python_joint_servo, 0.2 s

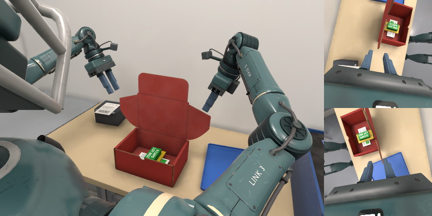R joints 96 25 -67 53 -83 102 -53, 597 -163 248, 3 36 -93, 100 -7 0, 30. L joints 95 28 -68 45 -76 100 -67, 611 208 237, 1 -49 -87, -100 -1 -1, 31. Torso joints 389. Base. Camera -77 -280 561, 83 34 -44, 39 -92 2
right.servo_j([1.682, 0.436, -1.165, 0.922, -1.449, 1.784, -0.931])
right.gripper.move(0.030)
left.servo_j([1.664, 0.497, -1.184, 0.778, -1.331, 1.753, -1.177])
left.gripper.move(0.031)
torso.move(0.389)
base.move(0.000, 0.000, 0.000)

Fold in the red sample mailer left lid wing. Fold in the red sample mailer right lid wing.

right.servo_j([1.702, 0.394, -1.180, 0.820, -1.463, 1.807, -1.024])
left.servo_j([1.665, 0.496, -1.184, 0.777, -1.331, 1.753, -1.176])
